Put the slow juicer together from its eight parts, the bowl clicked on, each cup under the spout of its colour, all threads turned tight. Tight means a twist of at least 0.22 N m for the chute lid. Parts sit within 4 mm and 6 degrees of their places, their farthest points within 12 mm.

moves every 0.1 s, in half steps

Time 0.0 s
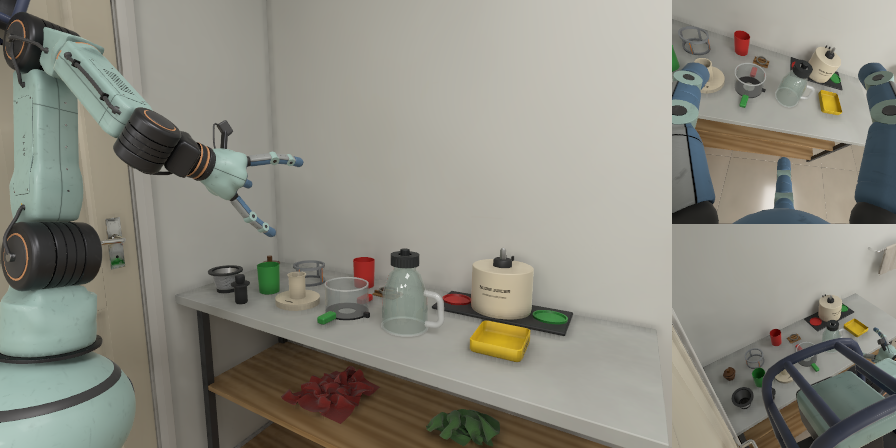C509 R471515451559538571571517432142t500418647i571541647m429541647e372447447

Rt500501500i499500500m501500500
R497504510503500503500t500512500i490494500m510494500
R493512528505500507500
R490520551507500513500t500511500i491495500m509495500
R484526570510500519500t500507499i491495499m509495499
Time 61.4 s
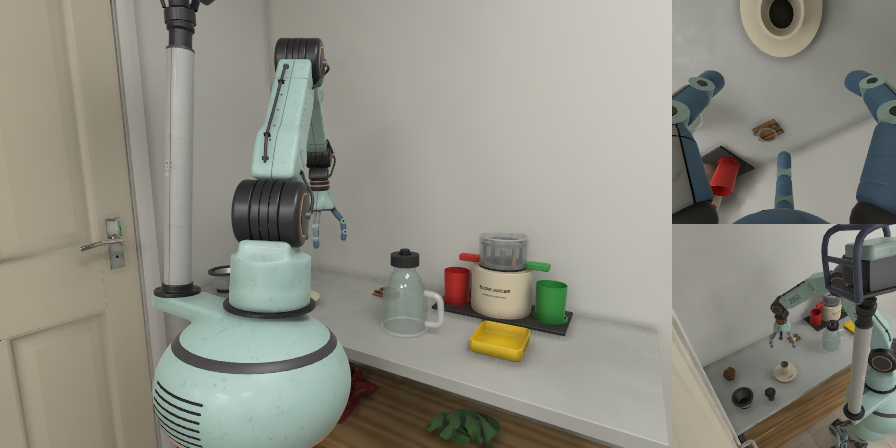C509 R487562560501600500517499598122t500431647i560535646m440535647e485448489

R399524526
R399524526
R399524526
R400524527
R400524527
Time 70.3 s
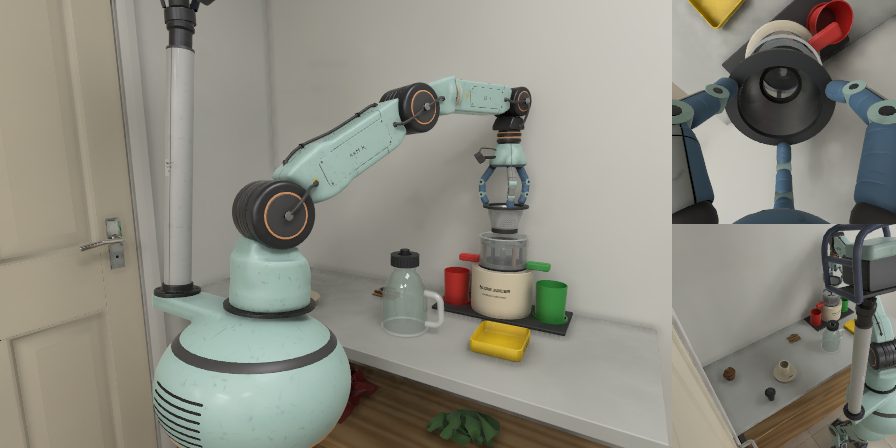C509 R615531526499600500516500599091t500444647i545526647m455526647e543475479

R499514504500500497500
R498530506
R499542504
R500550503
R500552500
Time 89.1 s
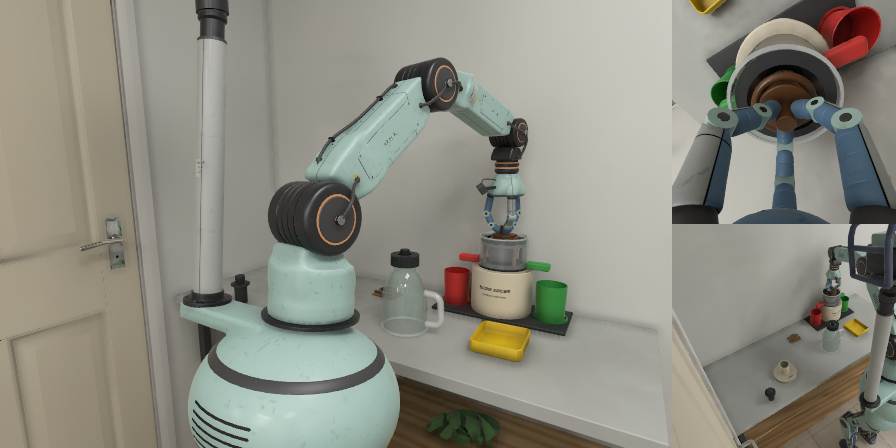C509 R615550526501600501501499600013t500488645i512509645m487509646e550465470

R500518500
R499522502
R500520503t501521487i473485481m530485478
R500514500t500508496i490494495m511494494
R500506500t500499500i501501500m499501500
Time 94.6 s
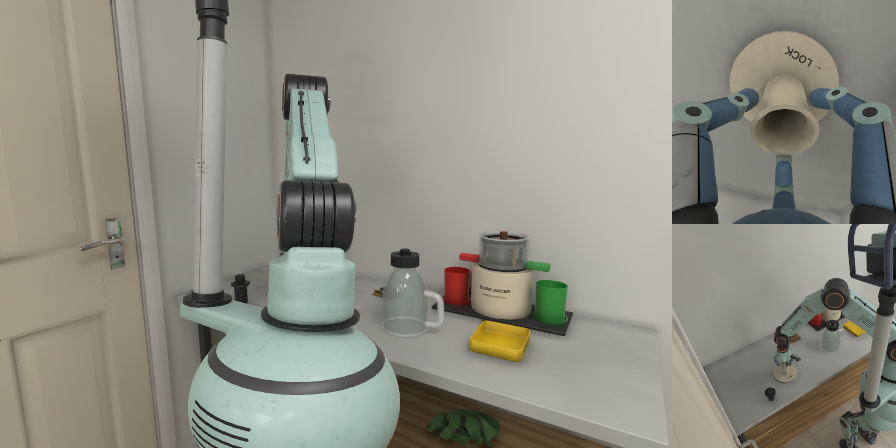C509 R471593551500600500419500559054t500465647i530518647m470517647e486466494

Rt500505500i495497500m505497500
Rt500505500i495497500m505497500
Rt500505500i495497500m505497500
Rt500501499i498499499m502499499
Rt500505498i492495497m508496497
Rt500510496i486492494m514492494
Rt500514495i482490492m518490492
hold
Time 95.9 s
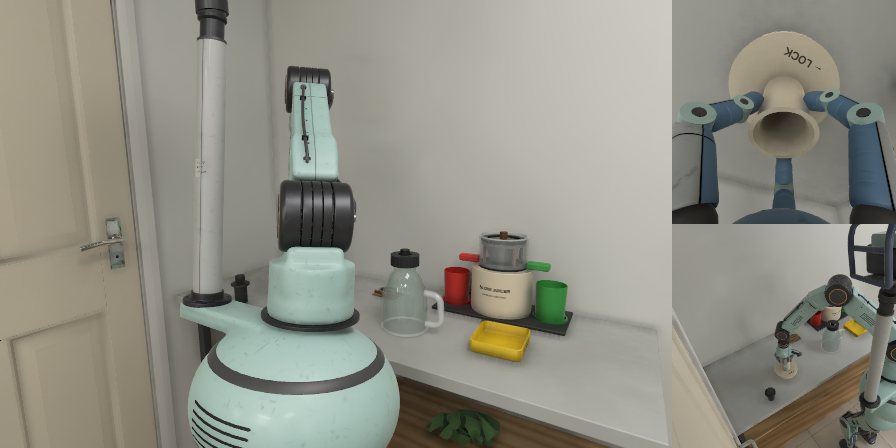C509 R475586551500600501417500555044t500470646i526515646m474515646e488462491

R568438496500484500500
R579440495500482500500
R588442494498482499500
R588444494498482499500
R588446494500482500500
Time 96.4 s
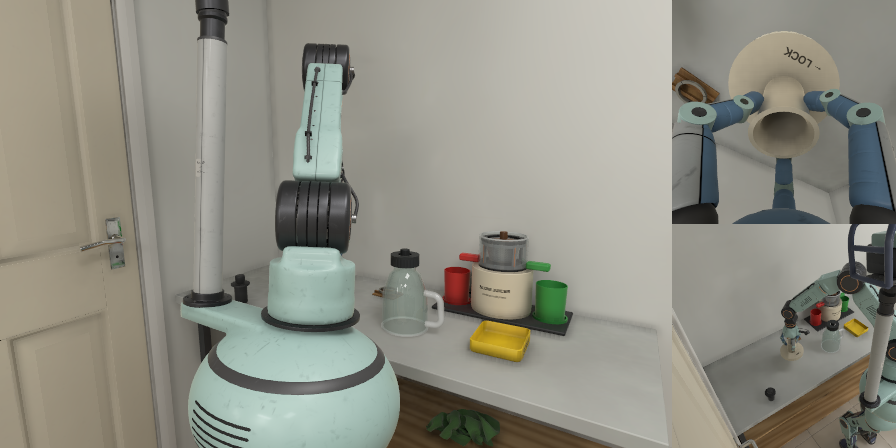C509 R498570549499600500409499540044t500470646i526515646m474515646e499453482

R590446494500482500500
R592448492498482499500
R590450491500482497500
R590452491501482498500
R593452490500480500500
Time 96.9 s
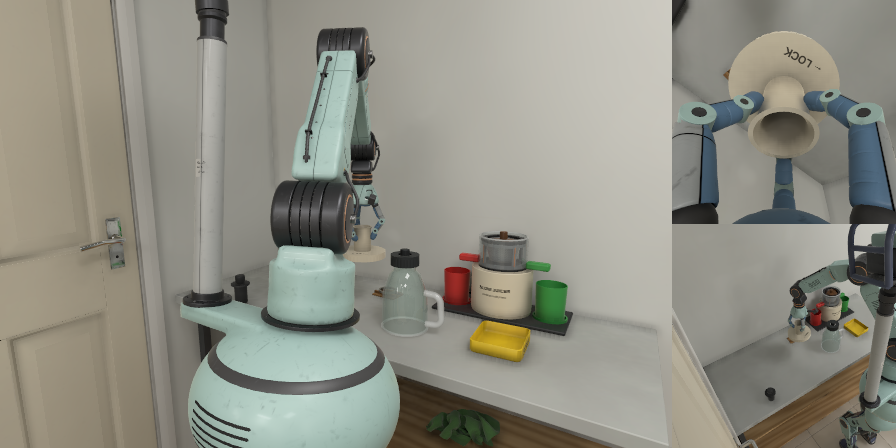C509 R523556547499600501403499524044t500470646i526515646m474515646e509447474

R594454489498480499500m516490494
R593456488500482497500
R593458488500482497500
R593458488498482499500
R594460486500482500500
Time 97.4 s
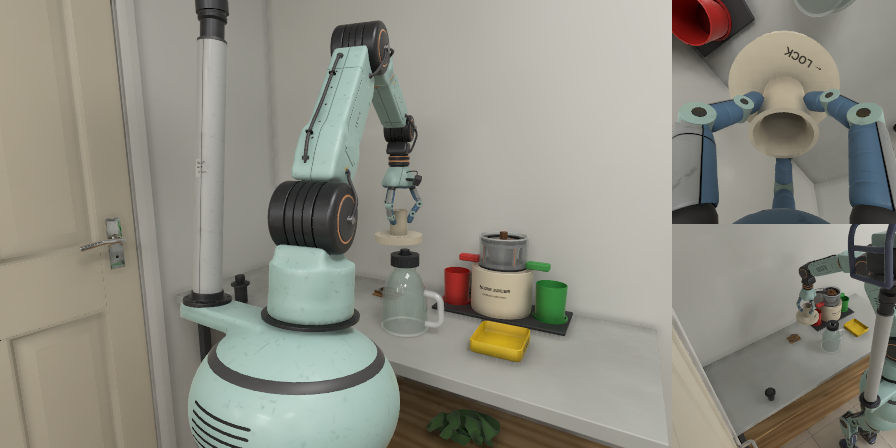C509 R549544544499600500400499506044t500470646i526515646m474515646e517446470

R597462486501482498500
R596464483500482497500
R595468482498482499500
R598470481498480499500
R599472480498480499500
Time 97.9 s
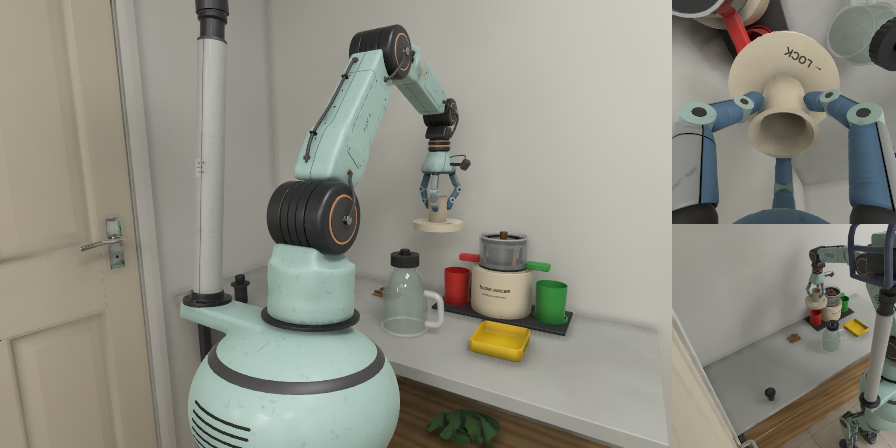C509 R575534539499600500401499487044t500470646i526515646m474515646e527449469

R599478477500482500500
R600482475501482498500
R598488471500482497500
R595492469498482499500
R589500469500484500500
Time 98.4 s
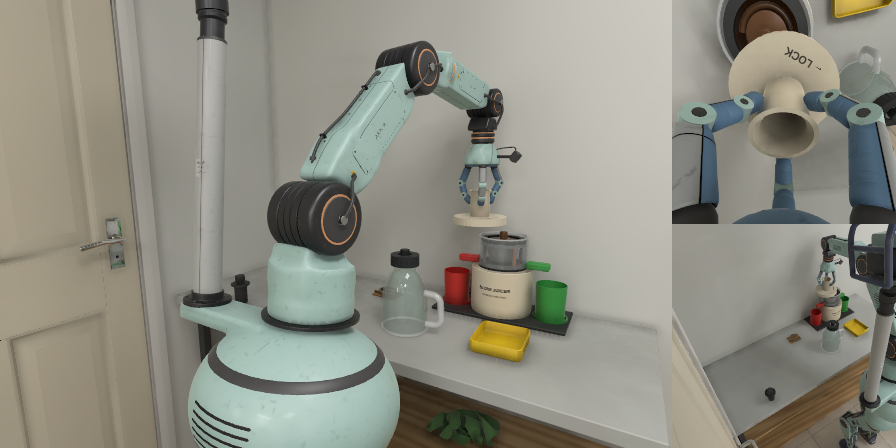C509 R603531531499600500405499470044t500470646i526515646m474515646e541457470

R582508469501484498500
R561510472500488497500
R539508480498492499500
R520504491
hold
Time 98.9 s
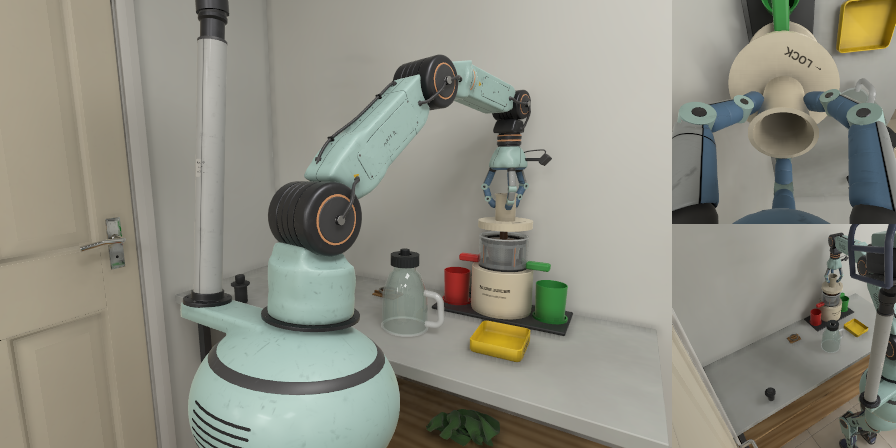C509 R615533526499600500407499462044t500470646i526515646m474515646e549464469

R500500500501500498500
hold
hold
R499512502
R497524503503500500500
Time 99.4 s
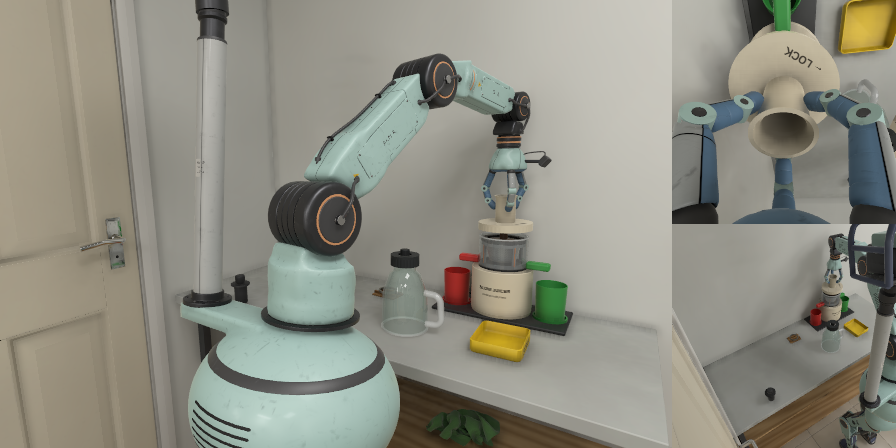C509 R615535526500600500407500462044t500470646i526515646m474515646e549464469

R499524502
R498518499502500501500i484492494m517490493
R498518499
R500518500
R500516500
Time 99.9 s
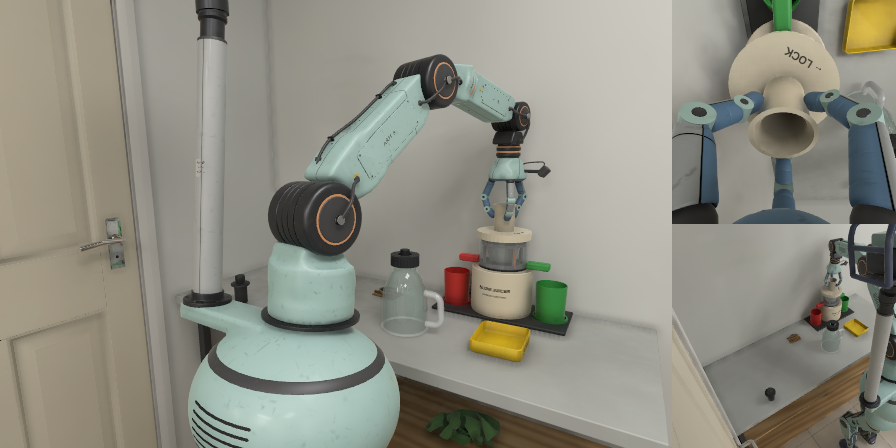C509 R615541526499600502407500462044t500470646i525515646m474514646e550464469

R500514500
R500508500
hold
hold
R500506500500508500500
R500506500500516500500
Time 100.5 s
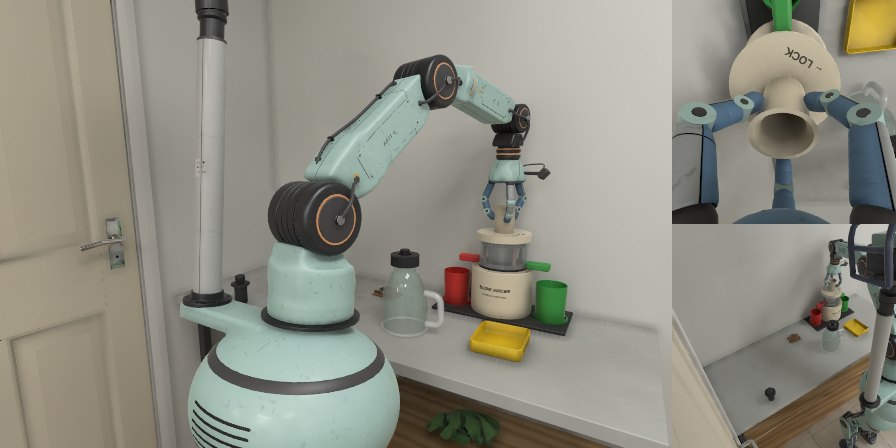C509 R615541526499600502407500464044t500470646i525515646m474515646e550464469

R500506500500526500500
R500508500500536500500
R500508500500546500500
R500508500499554502500
R500508500499566502500
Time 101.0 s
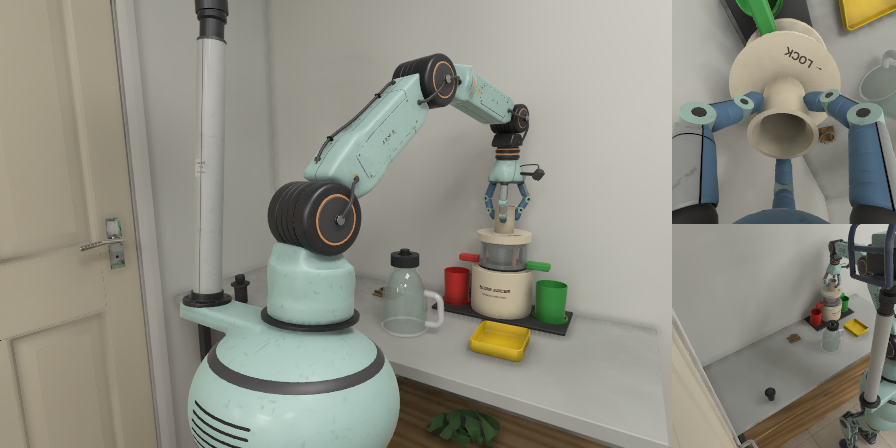C509 R615541526500600502400500500044t500470646i525515646m474515646e549464469

R500508500500574500500
R500508500502580501500
R501508498502586501500
R501508498500586500500
R501508498499586502500
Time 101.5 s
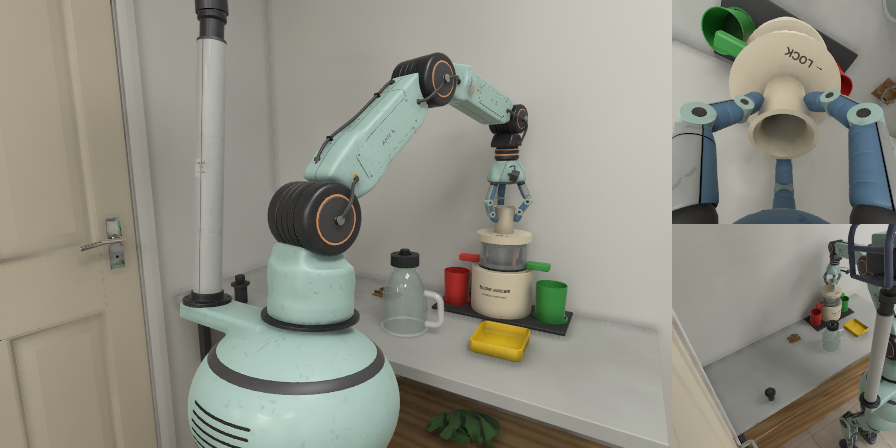C509 R615542526502600502427500568044t500470646i525515646m474515646e549463469

R501508498500586503500
R501508498502586501500
R500508497500586500500
R500508497499586502500m516488492
R501508498499578502500
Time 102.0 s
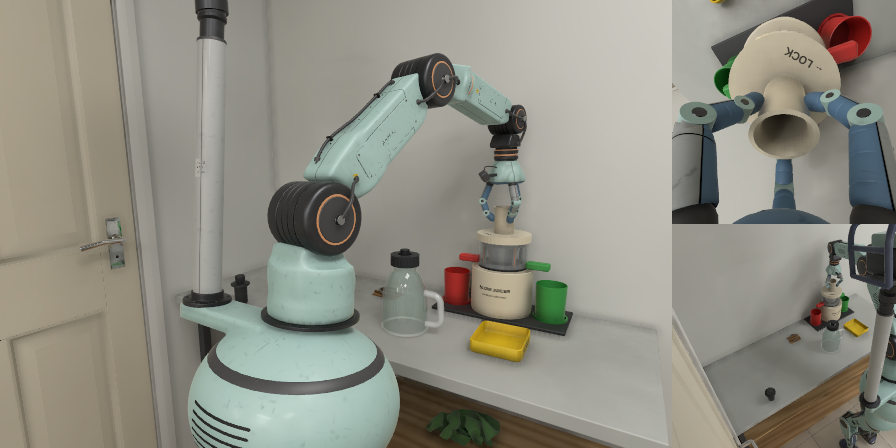C509 R614542526502600500498500600044t500471646i525515646m474515646e549463470

R500508497500572500500
R500508497500562500500
R500506497500554500500
R500506497499544502500
R500506497499536502500
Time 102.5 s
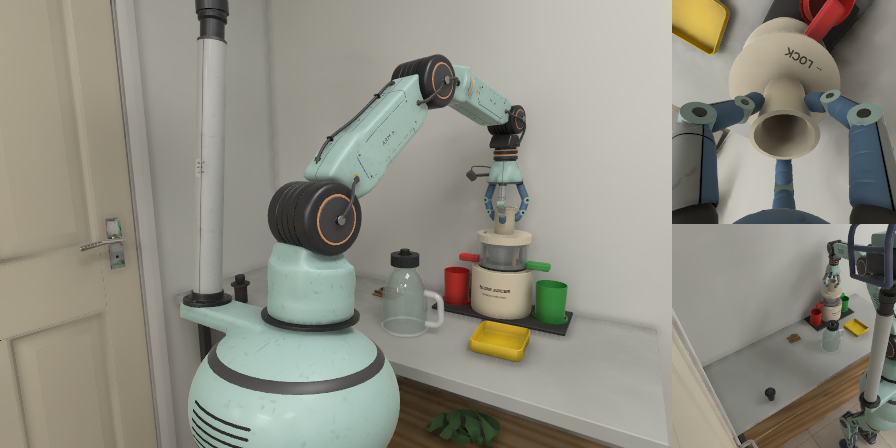C509 R614542526502600499551500586044t500471645i525516646m473515646e549464470

R500506497500534500500
R500506497500532500500
R500506497500532500500
R500506497500532500500
R500506497499530502500
